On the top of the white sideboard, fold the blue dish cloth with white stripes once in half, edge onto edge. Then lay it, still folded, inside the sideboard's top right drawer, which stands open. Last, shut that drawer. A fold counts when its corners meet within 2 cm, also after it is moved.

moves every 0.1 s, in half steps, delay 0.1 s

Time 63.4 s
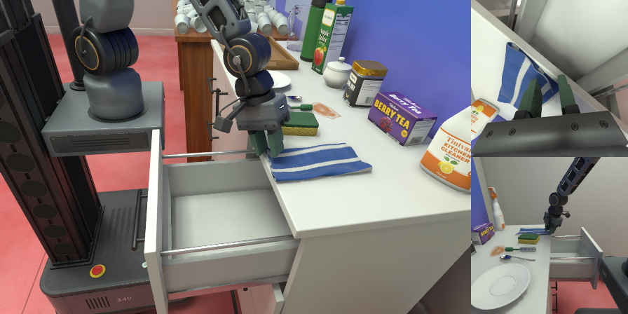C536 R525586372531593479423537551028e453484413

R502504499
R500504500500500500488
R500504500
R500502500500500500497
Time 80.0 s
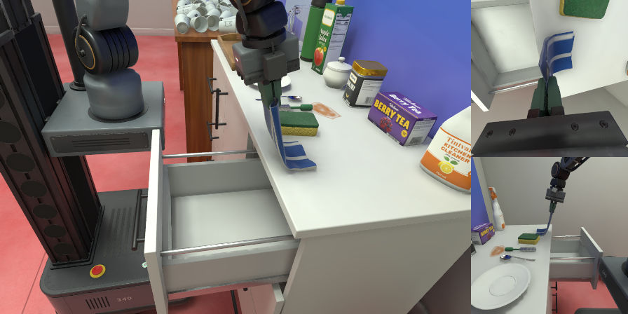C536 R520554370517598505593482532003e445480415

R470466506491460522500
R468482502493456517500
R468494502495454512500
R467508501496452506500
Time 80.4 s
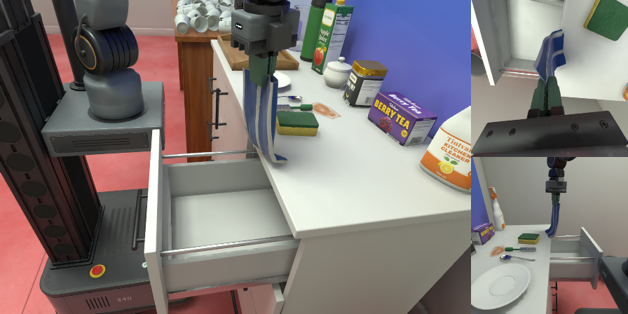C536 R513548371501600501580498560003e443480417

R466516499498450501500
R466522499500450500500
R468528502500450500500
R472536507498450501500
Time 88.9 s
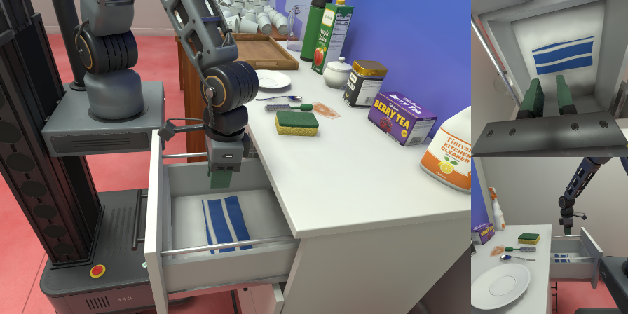C536 R495591357491600498480500598014e450485405

R443446506499500512490
R457464503498500510500
R476480501
R491492500
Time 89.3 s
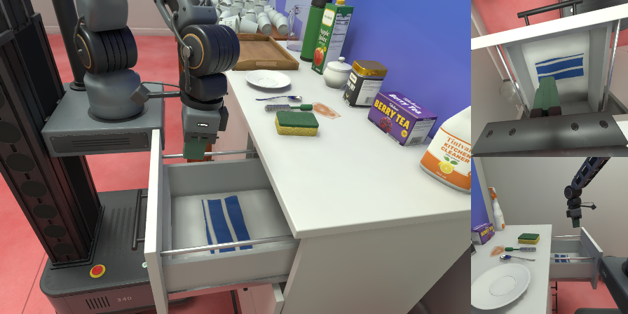C536 R484581358484599496480501598000e444481410

R497498499501500502500
hold
hold
R488502499
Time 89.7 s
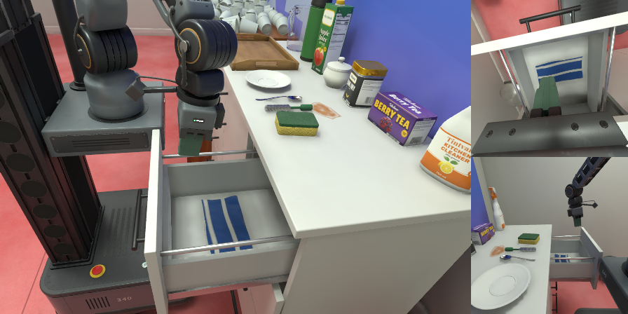C536 R484580358483598497480500598000e444481410

R472502498
R451502495
R433504495
R421510494
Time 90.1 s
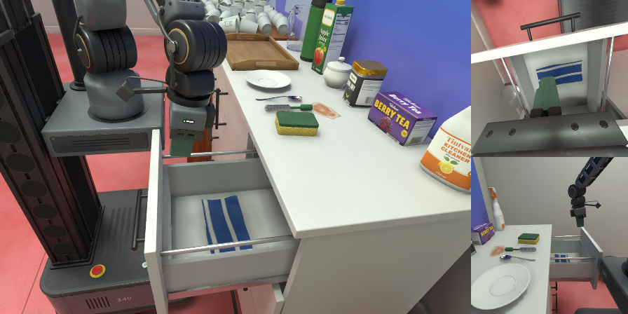C536 R476580358483598497480500598000e439480412

R418516491499500498500
R426528489500500496500
R437538489502500495500
R455550491501500493500
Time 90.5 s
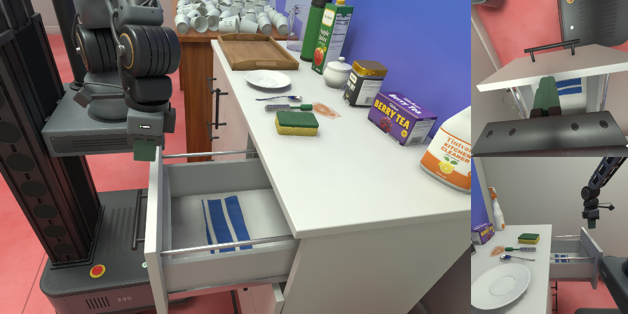C536 R460585356486599497480500598000e434479412

R471556494502500490500
R488558497502500490500
R500554500502500490500
R512542501501500488500
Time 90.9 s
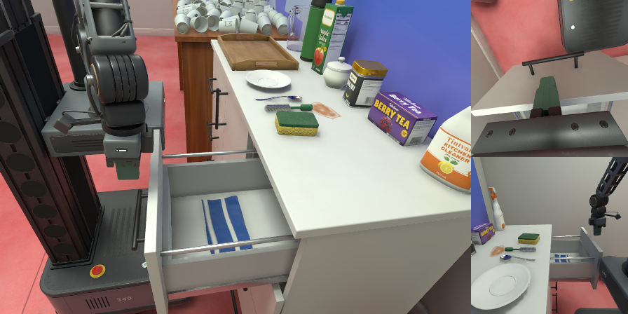C536 R454597355492600499480500598000e436482404

R517528503502500490500
R515516504501500493500
R512508503502500495500
hold
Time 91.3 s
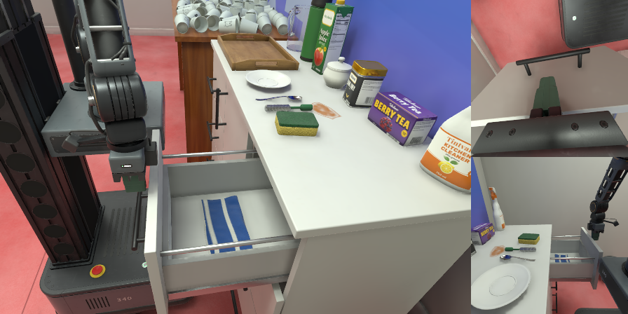C536 R457602356499600500480500598000e438483401

hold
hold
R505500502499500498500
R514502502500500496500
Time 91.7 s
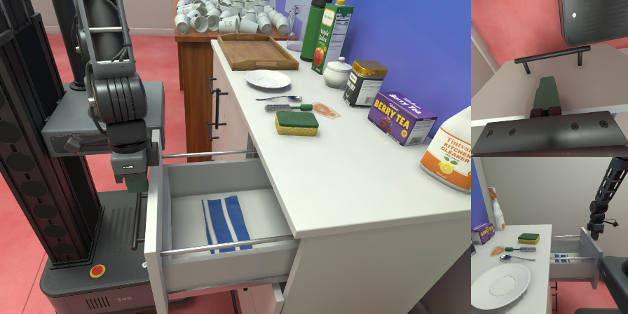C536 R458603356500600500480500598000e438483401

R529504506503500488500
R547506510505500482500
R567508514505500478500
R577508516505500473500
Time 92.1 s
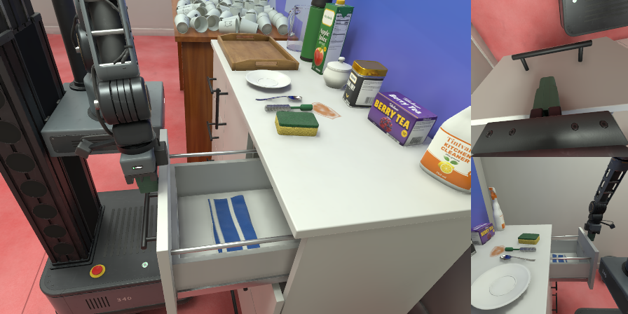C536 R467604358512599502480500598000e440484400

R581508516506500471500
R584508517507500472500
R584506517506500475500
R584506517505500478500
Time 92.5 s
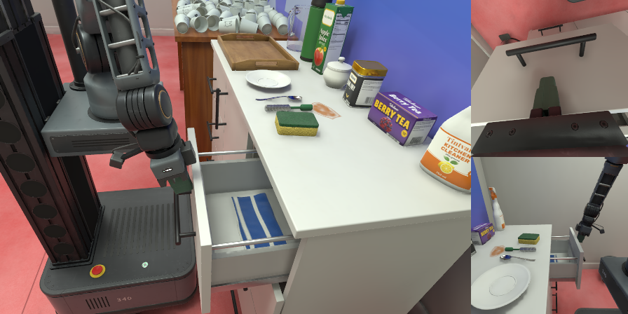C536 R485605361531595506480500598000e445486397

R582504518505500478500
R582504518504500480500
R582504518504500480500
R581504516505500482500
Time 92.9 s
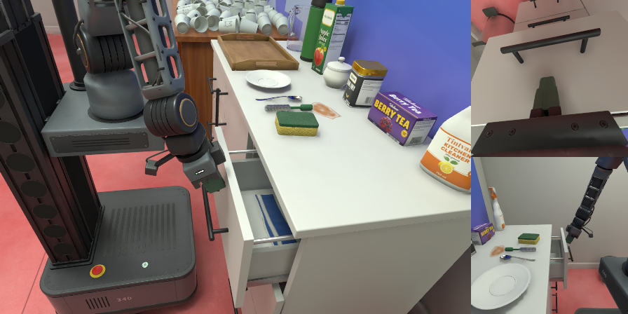C536 R502607365544589509480500598000e452489396

R571502514504500485500
R562502512503502488500
R547500510
R537500507500500496500
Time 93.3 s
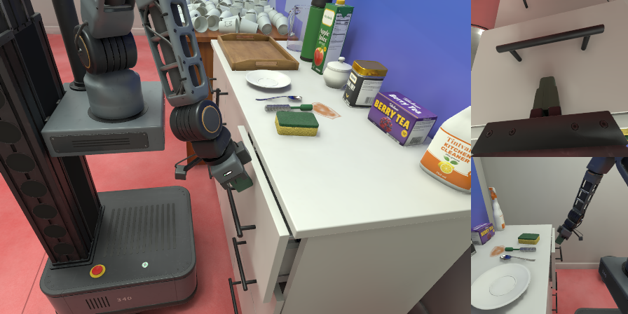C536 R515607367552585510481500598000e458492395

R529500506
R525500506501500497500
R518500505
R510500502
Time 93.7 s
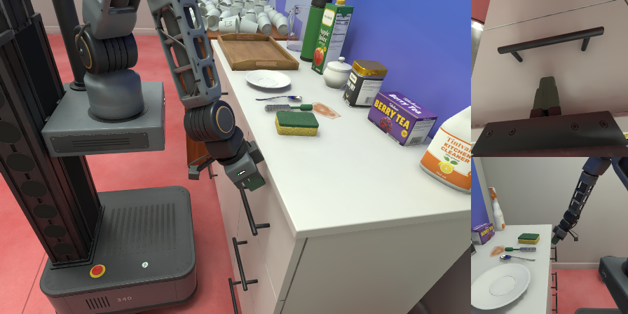C536 R520607368553584511480500598000e460494396

R504500500
hold
hold
R492496497500500500510
R480490496500500500515
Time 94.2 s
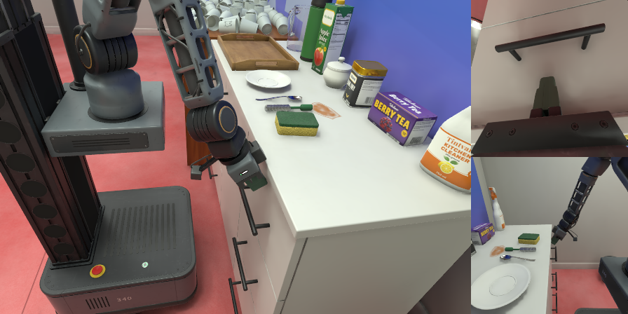C536 R520607368553584511480500598000e460494396

R463484492
R448476490501500502530
R440464487499500507500
R437452489495500513539
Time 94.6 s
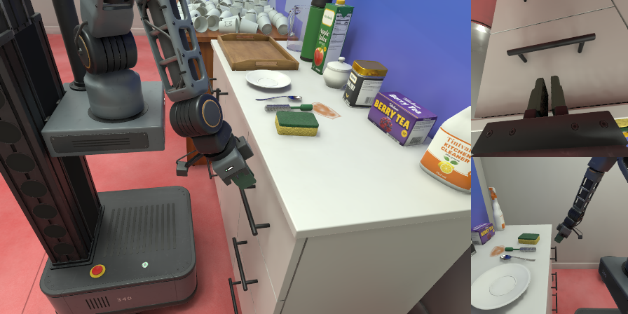C536 R511602366551585511480500598018e453489398

R438440488495500522500
R441432489495500527537
R446430489494500529500
R451436491493500528525
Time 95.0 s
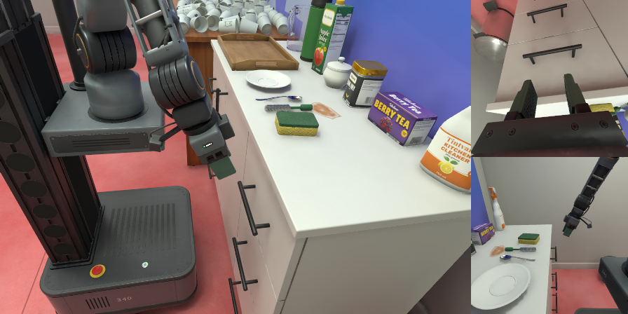C536 R498588364536593507480500598054e442482408

R463450492495500522500
R477468494498500514500
R489484496499500507500
hold
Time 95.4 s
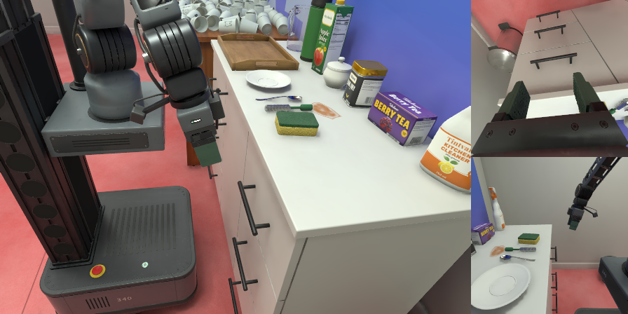C536 R492580363526596505480500598070e438479413

R500500500
hold
hold
hold
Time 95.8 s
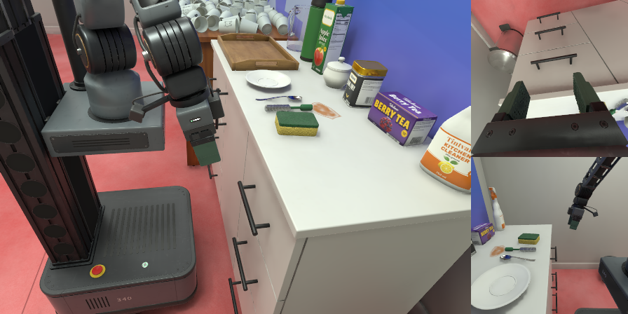C536 R492580363526597505480500598070e438479413

hold
hold
hold
hold
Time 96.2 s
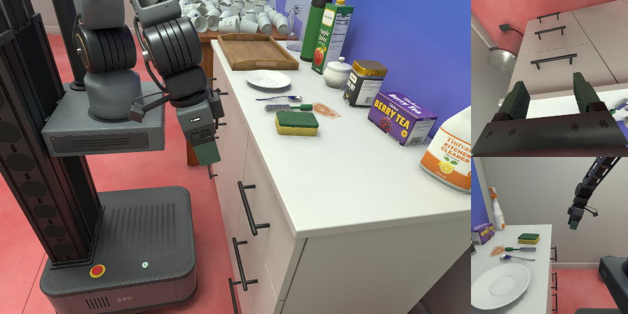C536 R492580363526597505480500598070e438479413

done
